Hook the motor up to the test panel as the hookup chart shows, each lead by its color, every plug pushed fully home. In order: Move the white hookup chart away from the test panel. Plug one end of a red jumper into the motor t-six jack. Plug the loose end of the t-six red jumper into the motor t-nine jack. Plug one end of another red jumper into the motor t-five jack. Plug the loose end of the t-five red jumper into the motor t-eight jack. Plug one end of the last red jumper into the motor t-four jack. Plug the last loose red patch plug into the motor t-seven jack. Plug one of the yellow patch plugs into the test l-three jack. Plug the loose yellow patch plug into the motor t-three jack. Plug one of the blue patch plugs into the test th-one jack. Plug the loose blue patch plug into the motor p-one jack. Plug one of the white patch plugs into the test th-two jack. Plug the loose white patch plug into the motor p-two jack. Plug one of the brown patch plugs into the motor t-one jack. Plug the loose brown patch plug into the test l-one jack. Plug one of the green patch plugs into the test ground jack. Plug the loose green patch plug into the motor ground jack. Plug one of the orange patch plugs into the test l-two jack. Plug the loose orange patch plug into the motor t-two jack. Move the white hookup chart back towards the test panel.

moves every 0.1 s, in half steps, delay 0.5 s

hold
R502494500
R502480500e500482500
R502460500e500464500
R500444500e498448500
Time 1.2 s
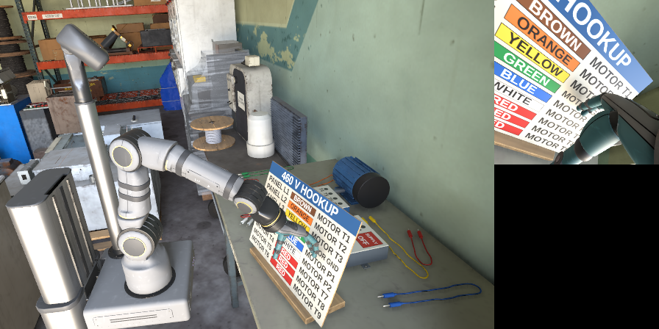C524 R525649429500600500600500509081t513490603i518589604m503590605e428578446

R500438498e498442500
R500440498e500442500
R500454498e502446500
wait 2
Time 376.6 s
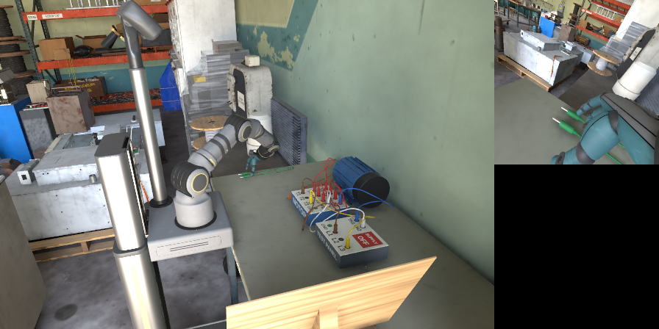C524 R495683631464593490473500596048t513498604i513581604m505536562e488602552

R502518500
R504532500
R504538502
R502538500
R502530502
R497520510
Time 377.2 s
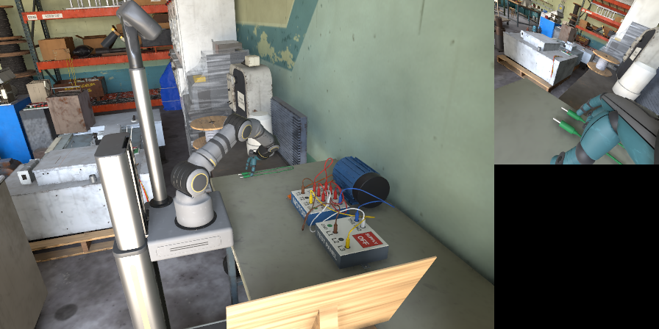C524 R495683630464593490473500596048t513498604i513581604m505536562e489602552

R493510522
R490502533
R488500537
R492498529
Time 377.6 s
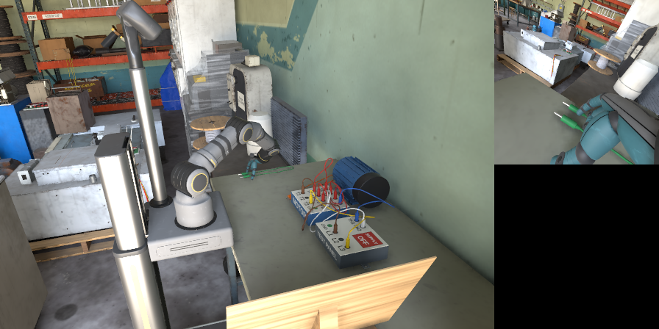C524 R496689631464593490472500596048t513498604i513581604m505536562e489606553

hold
hold
hold
hold
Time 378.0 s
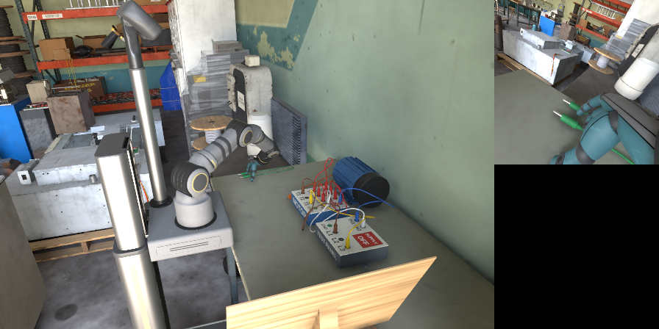C524 R495691634464593490472500596048t513498604i513581604m505536562e488609556

hold
Rt500501499i500498498
Rt500505494i500492490
R500500498t500512487i500488487
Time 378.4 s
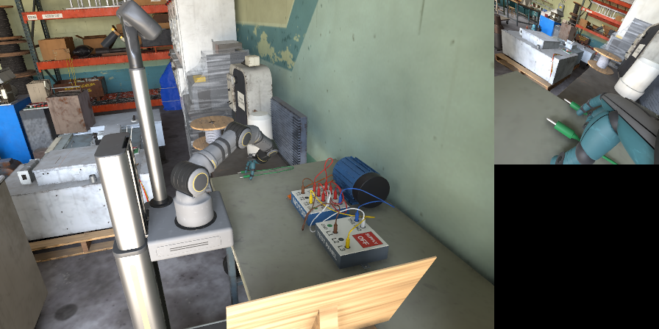C524 R494691637464593490472500596048t513498604i513581604m505536562e487611557

Rt500511488i500490490
Rt500510491i500490495
Rt501509497i501490499
Rt501506499i501495500
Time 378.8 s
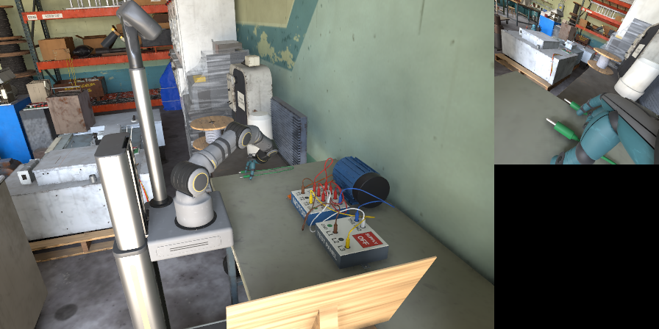C524 R494691637464593490473500596046t513499604i513579603m505536562e487611557

Rt501504500i501495500
hold
hold
Rt500502500
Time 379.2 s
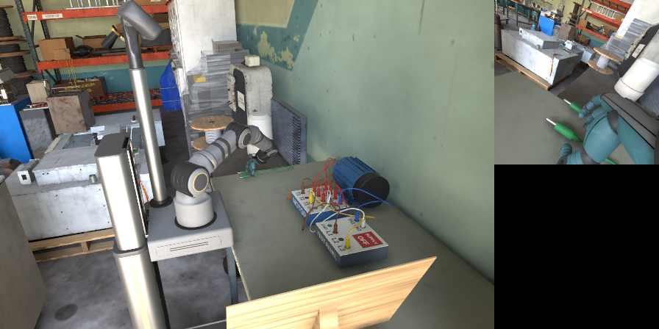C524 R494691637464593490473500596026t513512591i513565592m505536562e487611557

Ri500499500
Rt500503500
Rt500500499i500498499
Rt500504498i500495498m500500498
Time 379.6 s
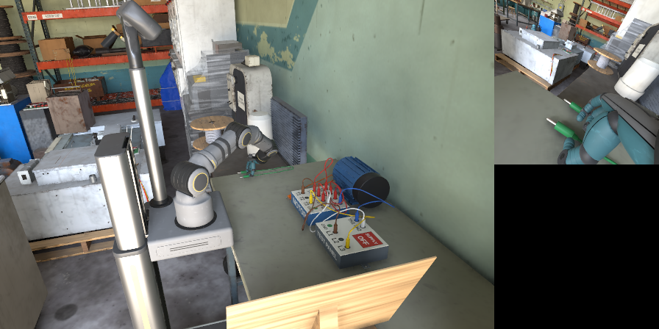C524 R494691637464593490473500596018t514517591i514559592m505536562e487611557

R502500498t500501500i500501500m499500500
R500504498m500500501
R500510498t500500501i499503501m500500501
R498516496
R496518496
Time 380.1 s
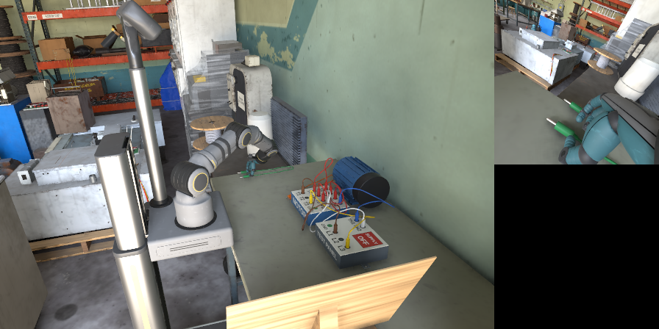C524 R494691637464593490473500596015t514519591i514557591m505536562e487611557

R496520496
hold
R498510498
hold
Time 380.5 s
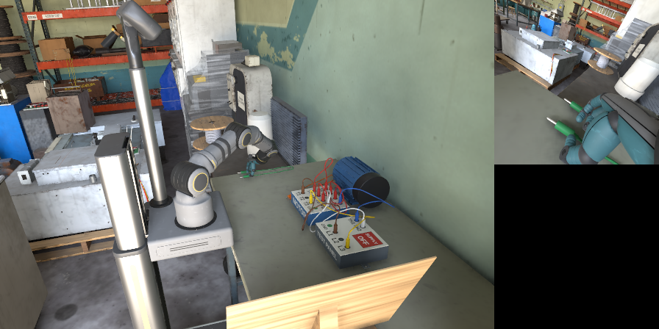C524 R494692637464593490473500596014t514521591i514558591m505536563e488611558

hold
Rt500502500i500498500
Rt501505500i501495500
hold
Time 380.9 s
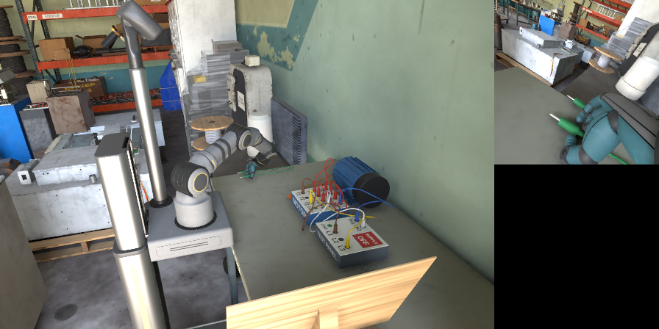C524 R493695637464593490472500596013t514521591i514558592m505536563e488612558

R500502498t500504500i500495500
Ri500495500
hold
Rt500502500i501495500
Rt500502500i501495500
Rt499503500i500497500
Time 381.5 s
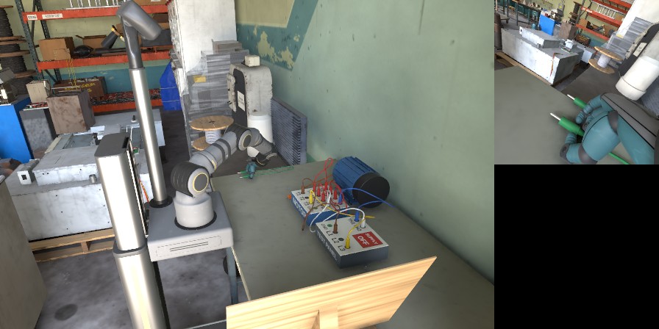C524 R493695637464593490472500596008t515525590i515554591m505536562e488612558

Rt500501499i500498499
Rt500505498i501496497m500500498
Rt501508496i502493495m500500497
hold
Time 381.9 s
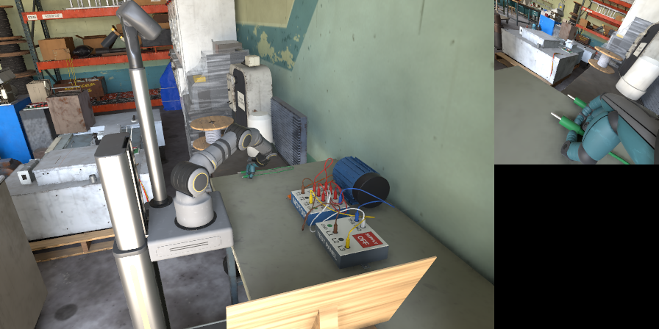C524 R493695637464593490472500596004t515526590i515549591m505536562e488612558

Rt501508497i501492496m500500497
Rt500505499i500494498m500500497
Rt500504499i500495499
Rt500505498m500500497
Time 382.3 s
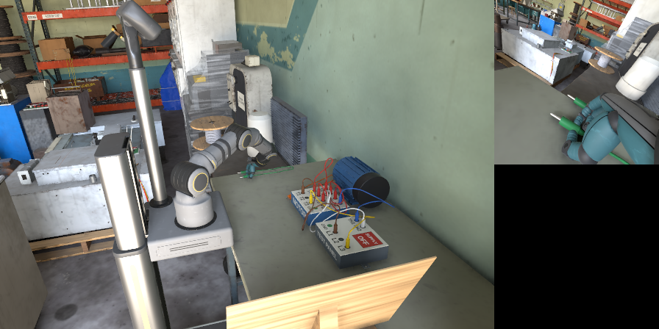C524 R493695637464593490472500596002t515527590i516548591m505536562e488613558

Rt501506498i501494497
Rt501507497i501493496m500500497
Rt501510496i502491495
R500492498t502517491i503485490m500501499
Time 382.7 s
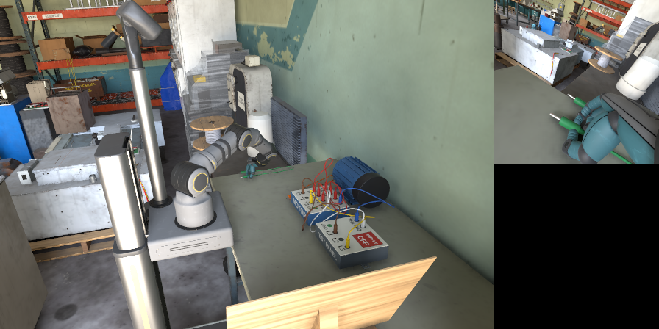C524 R493695637464593490473500596002t515528589i516547591m505536558e488613558

R502482498t503521487i504481486m500501499
R504462492t503520488m500501499
R507444482500504500500t503516491i502484490m500501498
R518428459500512498500t502512495i502488494
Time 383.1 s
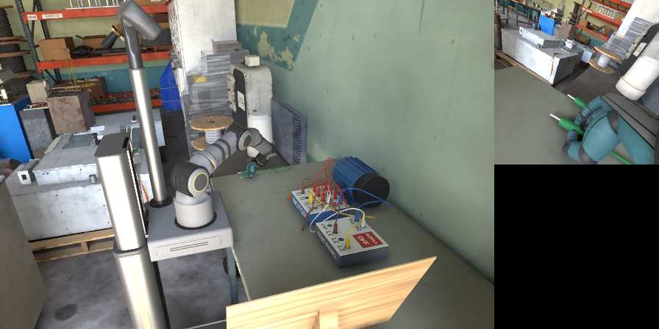C524 R493695637464593490472500596001t515528590i516547591m505536554e488613558

R528420430502522496500t502510495i502490495
R542418397502534494500t502511495i502489494
R553420369502542492500t502514493i503487492
R560422350501546490500t502516491i503485490
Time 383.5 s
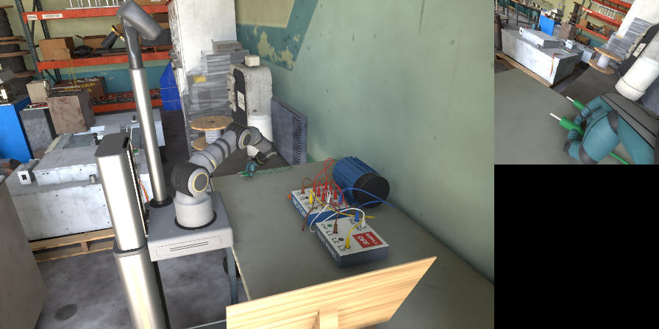C524 R493691636464593490473500596001t515529590i516547591m505538553e487609557

R563424340501546486500t503518489i504483488
R563426336501544482500t503520487i504482486
R563426336499544480500t504522485i505480484
R561426334497542476500t503522486
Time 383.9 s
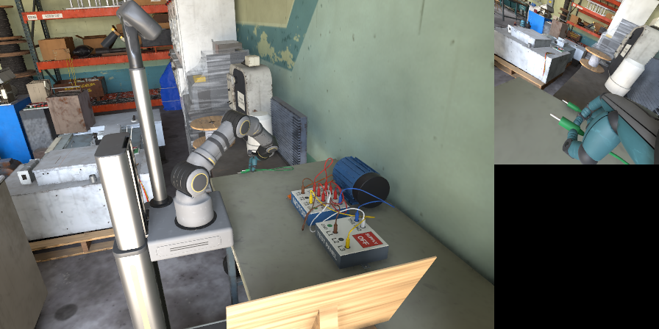C524 R498679624465594496487499599002t515528590i515547592m505538552e486592546

R563426336495540474500
R561426338492536470500
R565428338490534468500
R569436340488532465500
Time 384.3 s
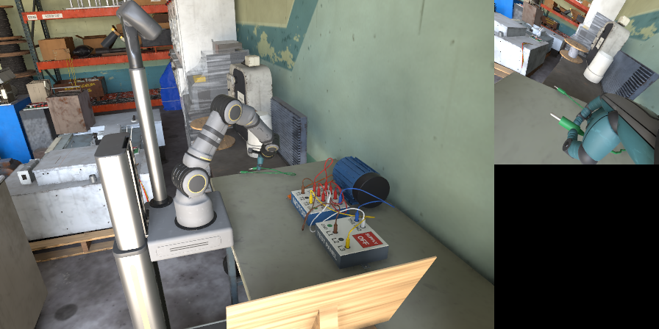C524 R508668601474596505511498599001t515529590i516547591m505538552e478575529

R573446340486532463500
R577458339484530461500
R583468339482528459500
R587476339477524455500
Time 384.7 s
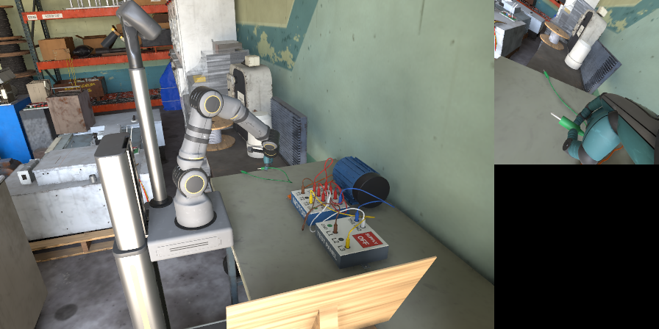C524 R518657577489599506530497595001t515529590i516547591m505538552e463566516

R591480341475522453500
R593488345471520452500
R598496350469520450500
R601512364469518450500
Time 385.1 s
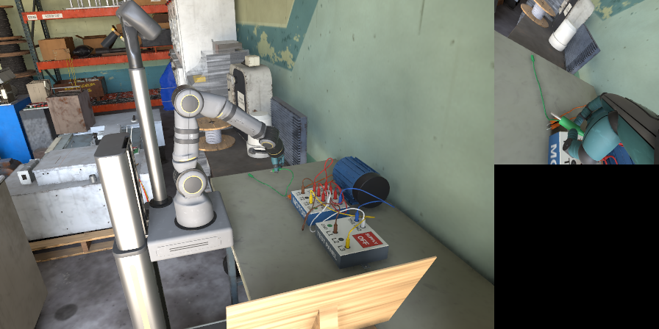C524 R529650553509600499544496590001t515529590i516547591m505538552e451564510

R601524380469514452500
R600538392467512454500
R601550402467510456500
R593560413470510460500
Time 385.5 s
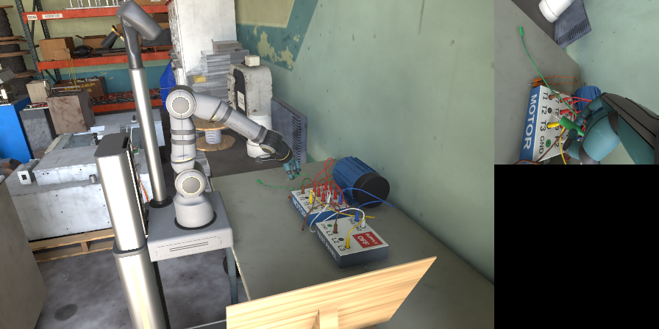C524 R543648530532593485553495585001t515529590i516547591m505538552e450564508

R580568427474508467500
R561572444481506475500
R542572464
R525564479
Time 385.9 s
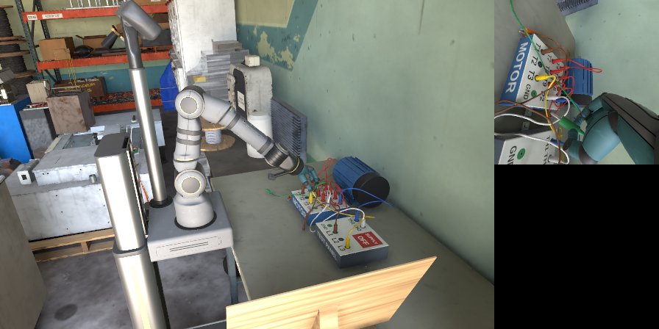C524 R559652513552580470557494582001t515529590i516547591m505538552e461565509

R514552491498502496500
R506536496t502520488i504481487
Rt502516492i503485491m500500499
Rt501511495i502489494
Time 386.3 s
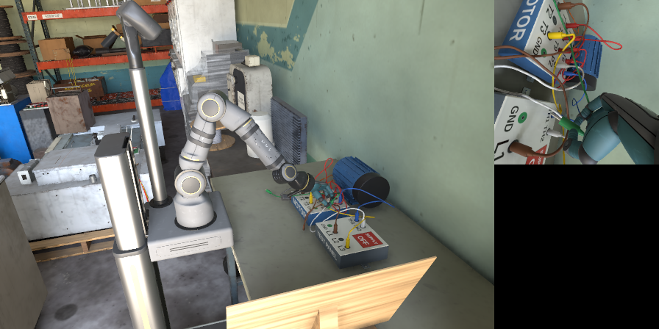C524 R569662503561568460559495581001t515529590i516547591m505538552e476571512

Rt502512494
Ri502488493m500500501
hold
hold
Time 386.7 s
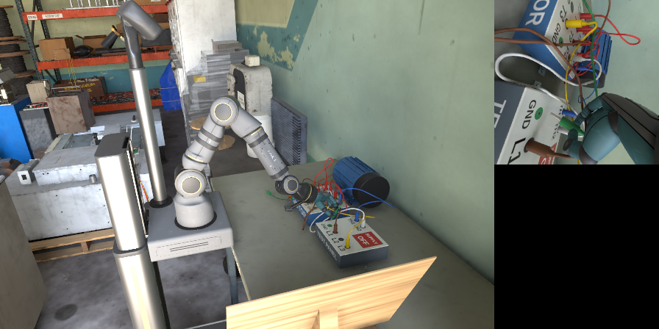C524 R571669502562567459559495580001t514529590i516547592m505538552e482574513

hold
R500500500
R500502502
hold
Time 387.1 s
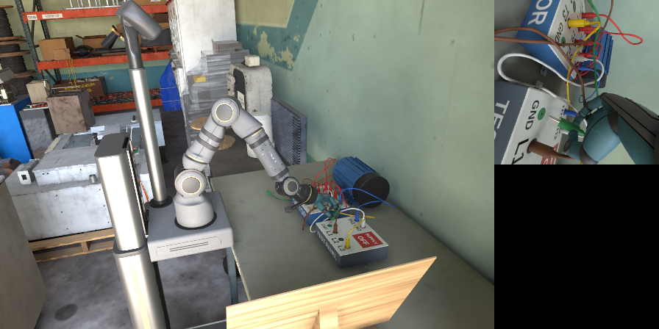C524 R571669502562567459559495580002t514528591i516547592m505538552e483574513

hold
hold
hold
R498506498
R496510496
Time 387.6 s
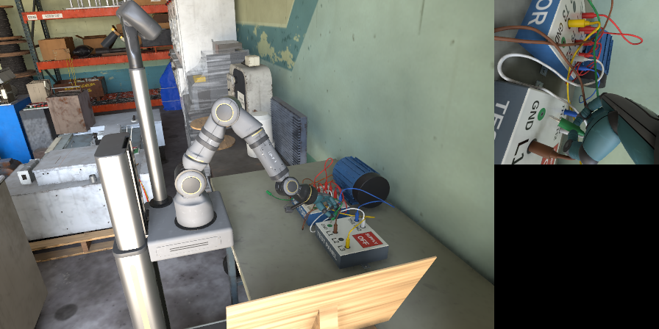C524 R571669502562567459559495580002t514528591i516547592m505538552e483574513

R494510496
hold
hold
hold
hold
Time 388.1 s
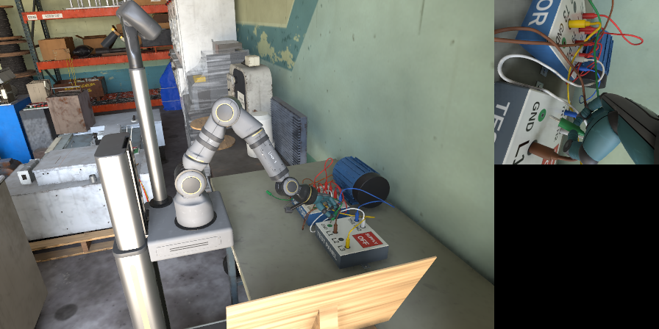C524 R570670502562567459559495580002t514528591i516547592m505538552e483575513

R502502500
R502504498
R502506498
R500506498
R500506500
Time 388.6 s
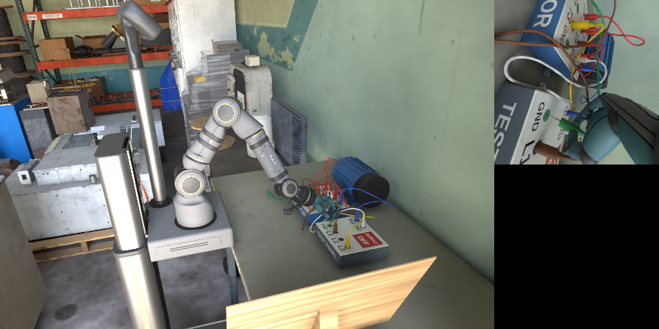C524 R570670502562567459559495580002t514528591i516547592m505538552e483575513

R500506500
R496506502
R492506504
R488506505
R486504507
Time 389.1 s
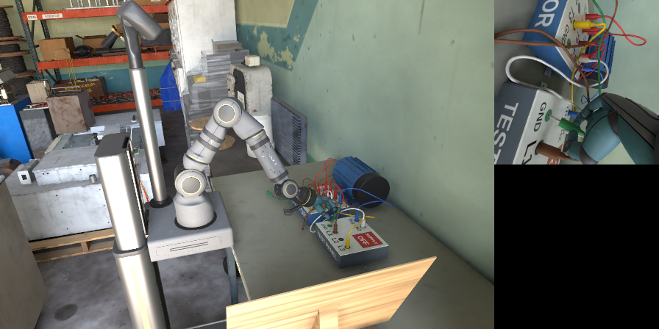C524 R570671502562567459559495580002t514528591i516547592m505538552e484575513

R486504507
R486504507t503515492i503486491
R488504505t503517491i504484490
Rt503519489i504482488
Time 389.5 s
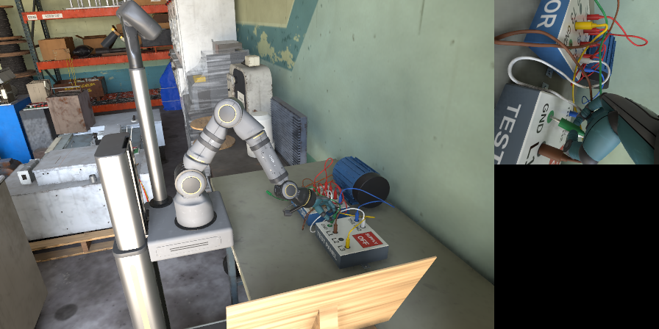C524 R569672502562567459559495580002t514528591i516547592m505538552e484576514

R496502502t504521487i505480485
Rt504523485i505479483
Ri505478482
hold
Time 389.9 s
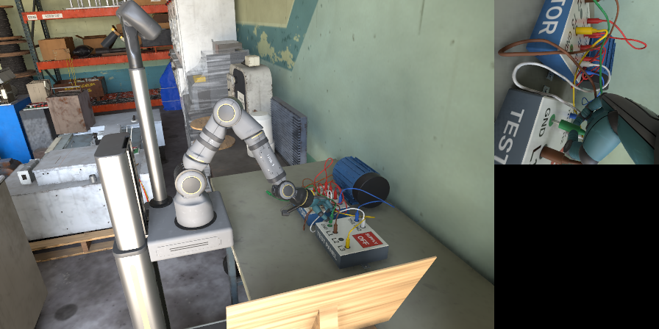C524 R567672503562567459559495580002t514528591i515547592m505538552e484575514

Rt505523484
hold
R500506500
R500510498
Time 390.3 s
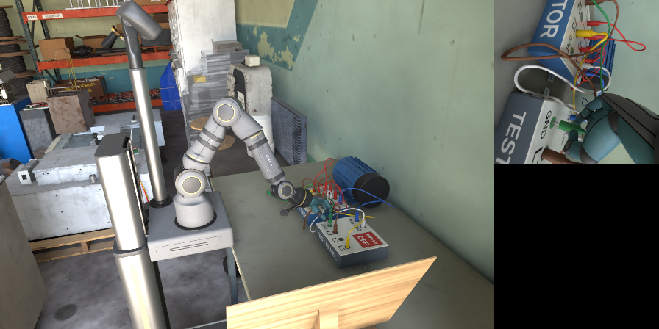C524 R567672503562567459559495580001t514529591i515547592m505538552e483575514

R500516498
R500524498
R500528498
R498530498
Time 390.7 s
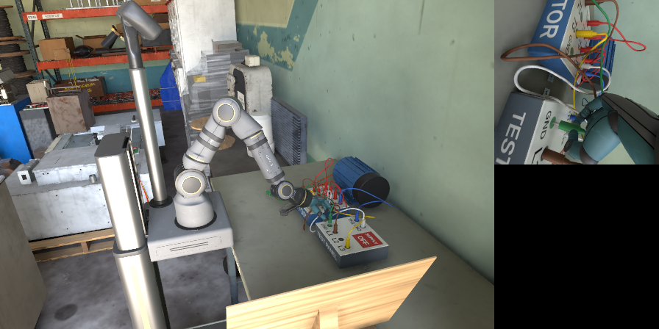C524 R567672503562567459559495580001t514529591i515547593m505538552e483575514

R498534498
R498534498
R498528498
R500528498
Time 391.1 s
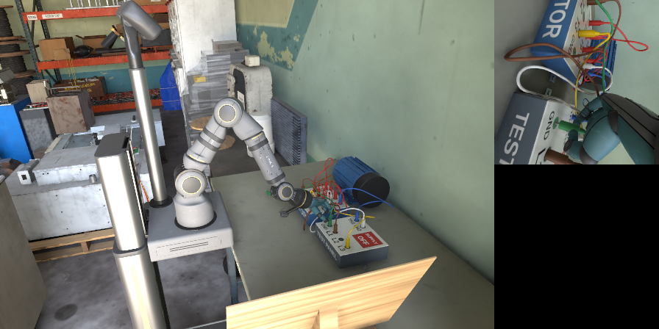C524 R567674503562566459559494580001t514529591i515547593m505538552e485576515

hold
R502516500
R502508500
R502506500
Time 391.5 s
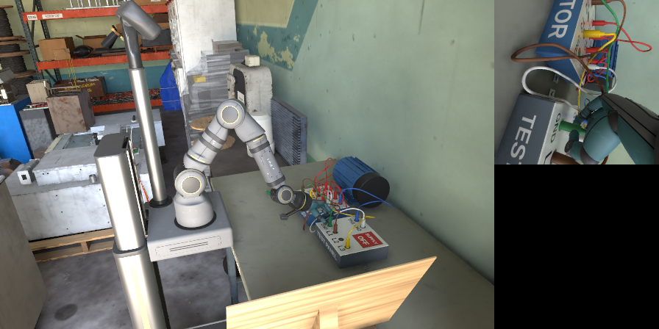C524 R567676503563566459559494580001t512529590i515548593m505538552e487578515

hold
hold
hold
R502504500t507522486
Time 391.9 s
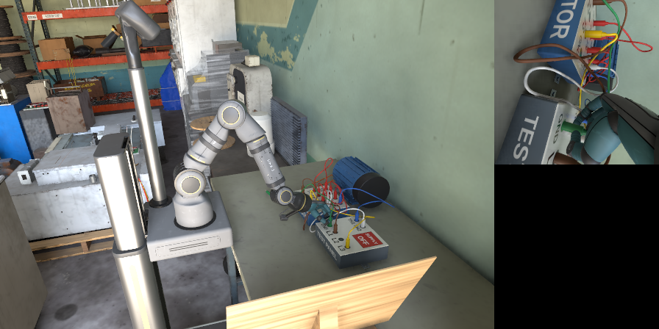C524 R567677503563566459559494580001t510529589i515548593m505538552e487578515

R502500500t506516492i504484488m500499502
Rt504502499i500500496m500499505
Rt503492500i499512499m500498507
Rt502488501i498514499m500499505
R500500502t501488501i498514500m500500503
R496496502t500493501i499506500m500501505
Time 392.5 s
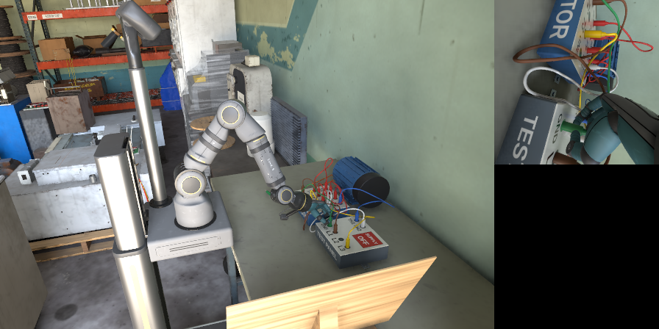C524 R567677503562567459559494580001t511529590i515548593m505538552e487577515

R490490507t500498500i500501500
R479476513
R471458522t500501500
R466440534506500500500i500499500
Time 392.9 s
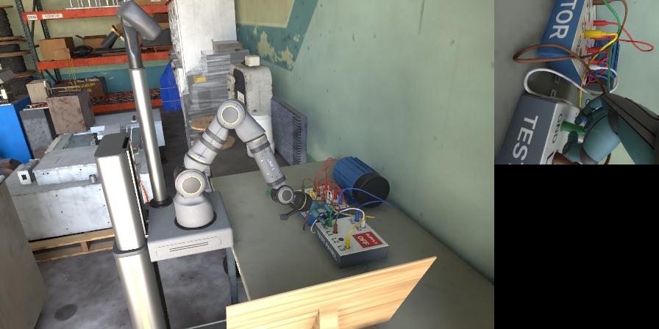C524 R567677503562567459559495580013t514521590i514558591m505536558e487577515

R467428550514498499500
R472422576530498502500m500500499
R478422601544498506500
R479430627561498511500
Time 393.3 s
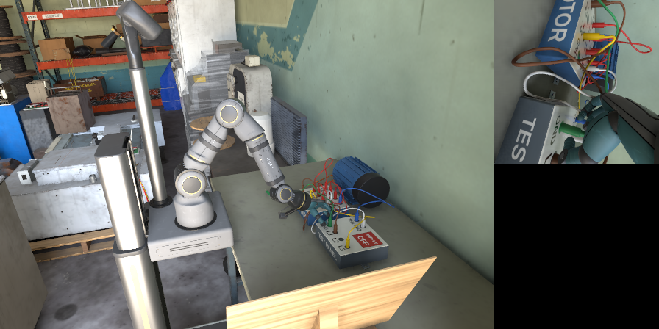C524 R565675505562567459559495580019t514517591i514561591m505537563e483575515

R478440645571496516500
R471456654575496524500
R465472654574494532500
R454488649568494540500
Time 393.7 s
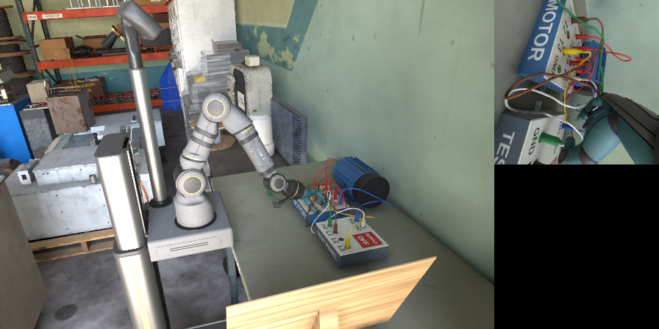C524 R560665513562570465559488580018t514518591i514560591m505537563e471568513

R446502643563494549500
R437518634557496555500
R429532626552496561500
R421546619546498568500
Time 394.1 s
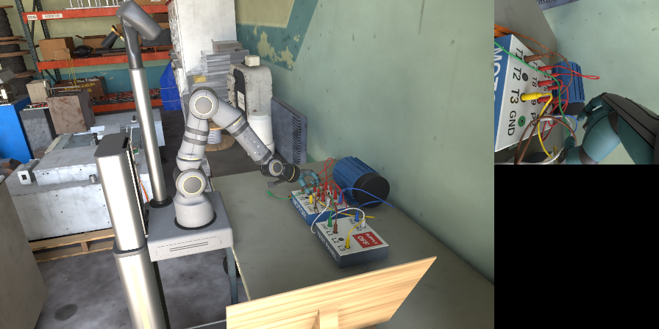C524 R556656535556583493560466572018t514518591i514560591m505537562e465566513

R414558611540500572500
R408572603534504576500
R403582592528506579500
R408590575520506573500
